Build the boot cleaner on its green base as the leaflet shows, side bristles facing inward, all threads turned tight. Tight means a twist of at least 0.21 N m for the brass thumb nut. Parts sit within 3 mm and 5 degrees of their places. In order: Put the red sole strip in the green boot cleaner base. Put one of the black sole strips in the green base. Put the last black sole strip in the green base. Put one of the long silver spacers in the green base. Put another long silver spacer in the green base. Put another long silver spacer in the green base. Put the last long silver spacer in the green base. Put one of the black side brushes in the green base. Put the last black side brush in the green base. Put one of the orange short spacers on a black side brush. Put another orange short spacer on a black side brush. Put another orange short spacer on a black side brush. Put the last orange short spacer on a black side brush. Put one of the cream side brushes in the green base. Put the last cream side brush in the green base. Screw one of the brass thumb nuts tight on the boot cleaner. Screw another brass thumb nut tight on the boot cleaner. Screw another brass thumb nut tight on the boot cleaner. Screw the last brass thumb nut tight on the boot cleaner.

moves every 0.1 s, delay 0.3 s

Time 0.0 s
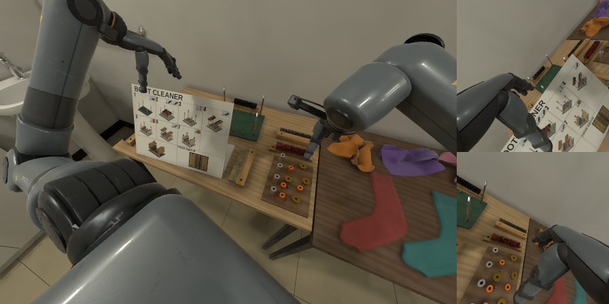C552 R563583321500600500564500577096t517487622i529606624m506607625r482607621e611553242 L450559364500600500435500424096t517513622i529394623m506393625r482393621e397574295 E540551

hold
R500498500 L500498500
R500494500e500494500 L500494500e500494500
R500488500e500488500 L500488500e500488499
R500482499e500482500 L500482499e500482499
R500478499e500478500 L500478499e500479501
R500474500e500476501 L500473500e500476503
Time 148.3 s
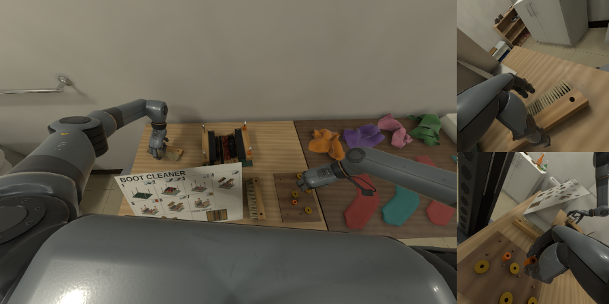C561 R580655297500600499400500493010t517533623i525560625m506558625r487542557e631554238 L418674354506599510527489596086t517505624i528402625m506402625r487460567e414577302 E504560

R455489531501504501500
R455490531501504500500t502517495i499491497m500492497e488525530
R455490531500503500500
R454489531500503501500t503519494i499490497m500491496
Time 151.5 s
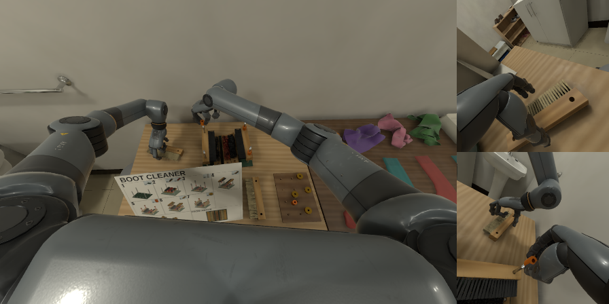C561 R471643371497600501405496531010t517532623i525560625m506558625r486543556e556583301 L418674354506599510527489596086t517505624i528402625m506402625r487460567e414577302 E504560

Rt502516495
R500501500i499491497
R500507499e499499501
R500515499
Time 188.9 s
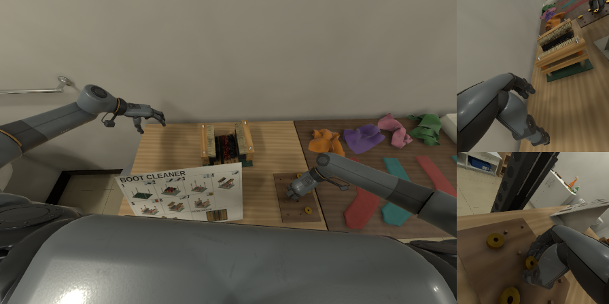C561 R579680295499600500411499454027t517521623i525564624m506564624r487540567e624577246 L417637361502600501415503448082t517502624i528404625m506404625r487459566e381561270 E504560

Ri500501500m500498500
Rt501516497i499493498m500495498r500500499
Rt503529492i499486495m500490494r500500497
Rt502525493i499488496m500491495
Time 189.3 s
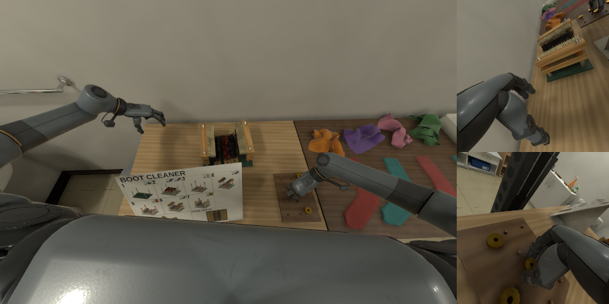C561 R579680295499600500411499454025t517520623i525562625m506560625r487540567e624577246 L417637361502600501415503448082t517502624i528404625m506404625r487459566e381561270 E504560

R500499500t502524494i499488496m500490495r500500497
R498493501500499500500t503525493i499487496m500489495r500500497
R494486502500497500500r500500497
R481479507500495500500i499487495r500500497
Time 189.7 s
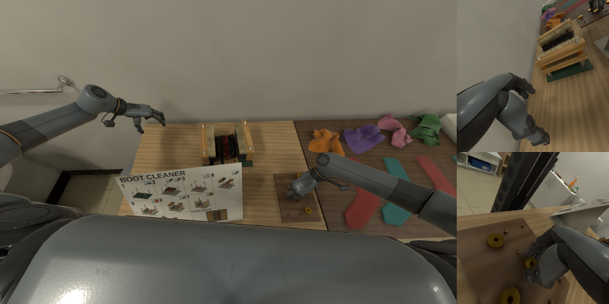C561 R579680295499600500411499454020t516524623i525561624m506560624r487540564e624577246 L417637361502600501415503448082t517502624i528404625m506404625r487459566e381561270 E504560

R468476512500494500500t503526492i499486495r500500497e498498515
R457475516500493500500t503528491i499485494m500488494
R453477518500493499500t504532489i499484493m500486493r500501498
R451480518500493500500t504535487i499482493m500485492r500501498
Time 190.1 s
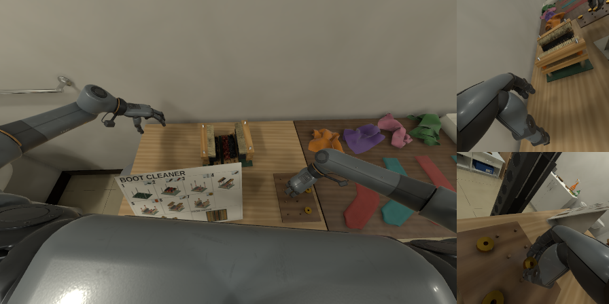C561 R573673297499600500414499449020t516524623i525561625m506560624r487540560e625575247 L417637361502600501415503448082t517502624i528404625m506404625r487459566e381561270 E504560

R452482519500494500500
R451482519500494500500t505535487r500501499
R450483518500494501500
R450483518500494501500
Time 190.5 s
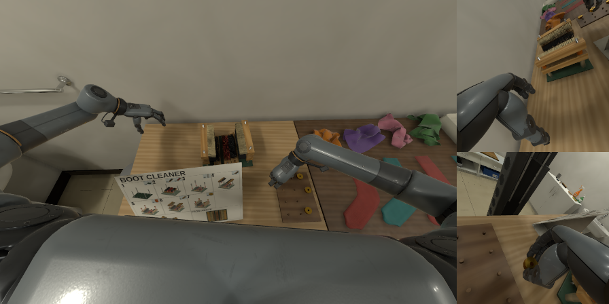C561 R554664304500600500419500441020t516524623i525561624m506560624r487541558e621579257 L417637361502600501415503448082t517502624i528404625m506404625r487459566e381561270 E504560

R450483518500494500500
R450483519500494500500
R450483519500494500500e464503536
R450483518500494501500
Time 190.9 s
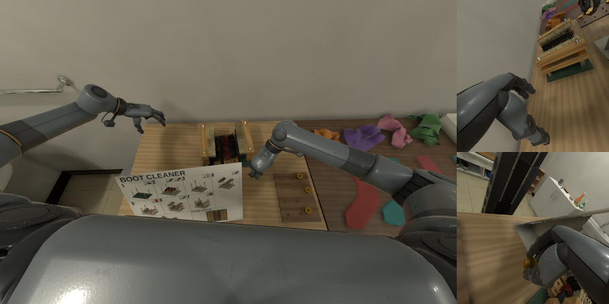C561 R533657312500600500425500434020t516524623i525561625m506560624r487542557e611585270 L417637361502600501415503448082t517502624i528404625m506404625r487459566e381561270 E504560

R451483518501494501500
R451483518501494500500
R451483517500494500500
R450484517500494500500
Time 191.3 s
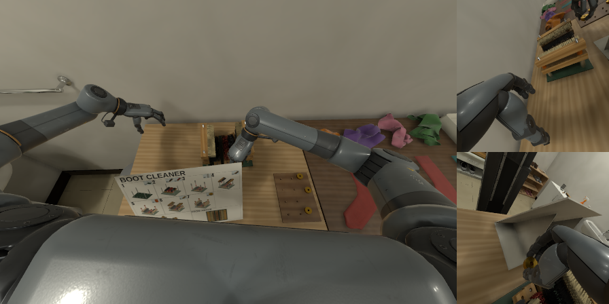C561 R511650320500600500432499427019t516524623i525561625m506560624r487542557e595587285 L417637361502600501415503448082t517502624i528404625m506404625r487459566e381561270 E504560

R451485518501494500500
R456488516501494501500
R462492514500494501500
R474498510500495500500
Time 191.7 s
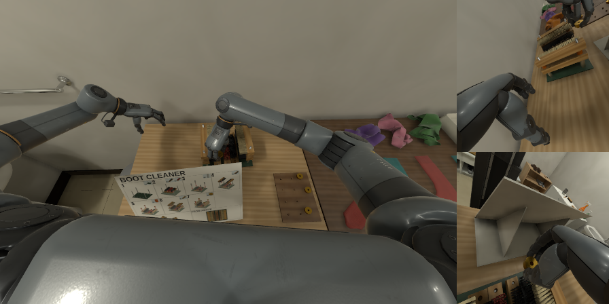C561 R490643328500600500439500421019t516524623i525561625m506560624r487542557e574585297 L417637361502600501415503448082t517502624i528404625m506404625r487459566e381561270 E504560

R485502505501497500500
R495503502
hold
hold
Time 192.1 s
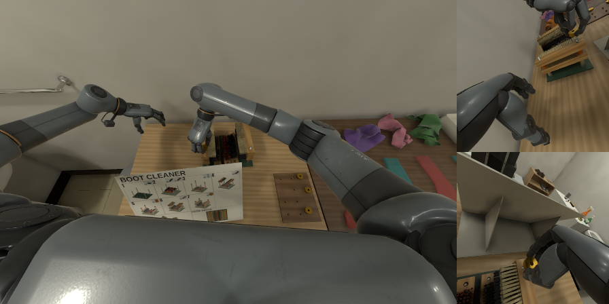C561 R476641334500600499445500416019t516524623i525561625m506560624r487542557e554581302 L417637361502600501415503448082t517502624i528404625m506404625r487459566e381561270 E504560

hold
Rt506534487i498481492r500501499
R500501499499499499500
R500502498498499498500
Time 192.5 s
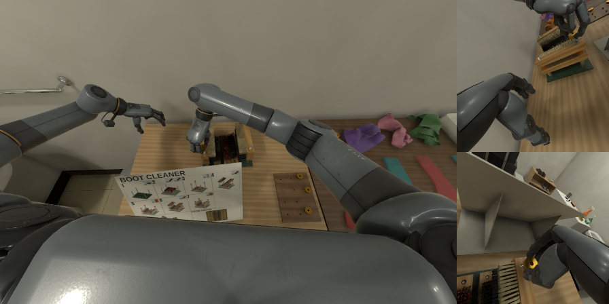C561 R475641334500600500445500416019t516524623i525561625m506560624r487542557e552580302 L417637361502600501415503448082t517502624i528404625m506404625r487459566e381561270 E504560

R499502497498500498500
R499503498499500498500
R500504498499500498500
R500505499
